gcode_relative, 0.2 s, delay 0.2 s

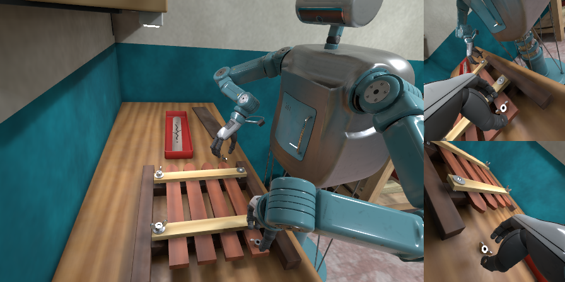R 342 -107 37, 0 0 -100, 94 34 0, 43, tips 15 18 124, 21 76 125, 4 76 125. L 391 333 87, 0 0 -100, 14 99 0, 43, tips 15 -18 124, 21 -76 125, 4 -76 125. Base. Camera 614 654 520, -24 -85 -47, -97 23 8

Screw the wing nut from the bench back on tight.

T1 G91 G1 X0.4 Y0.0 Z-6.5 A0.1 B0.1 C-0.2 S14.4
T1 M100 (thumb) 0.1 4.7 0.1
T1 M100 (index) 0.0 -6.2 0.1
T1 M100 (middle) 0.5 -6.1 0.1
T2 G91 G1 X-0.5 Y0.0 Z-6.8 A0.0 B0.0 C0.0 S13.5
T2 M100 (thumb) 0.0 -4.8 0.1
T2 M100 (index) 0.0 6.2 0.1
T2 M100 (middle) 0.0 6.5 0.1
